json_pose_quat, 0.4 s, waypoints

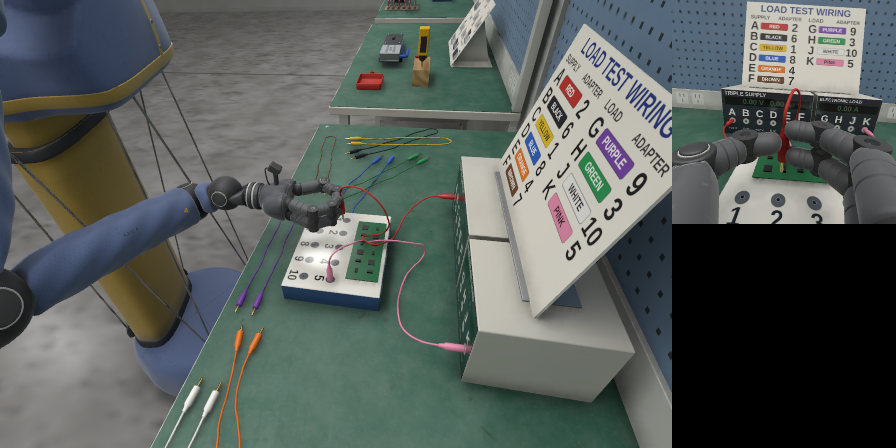R 612 -271 933, 99 -15 -3, -15 -99 0, 3, tips 0 -14 159, 15 10 160, -15 13 161. Base. Camera 640 -906 1416, -5 76 -65, 100 2 -5
{"arm": {"position": [0.612, -0.271, 0.933], "rotation": [0.052, 0.716, -0.052, 0.695], "gripper": 0.003, "thumb": [0.000, -0.014, 0.159], "index": [0.015, 0.010, 0.160], "middle": [-0.015, 0.013, 0.161]}, "base": [0.000, 0.000, 0.000]}

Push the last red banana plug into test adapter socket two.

{"arm": {"position": [0.611, -0.270, 0.902], "rotation": [0.047, 0.726, -0.057, 0.684], "gripper": 0.000, "thumb": [0.000, -0.002, 0.152], "index": [0.015, 0.000, 0.154], "middle": [-0.015, 0.001, 0.155]}}
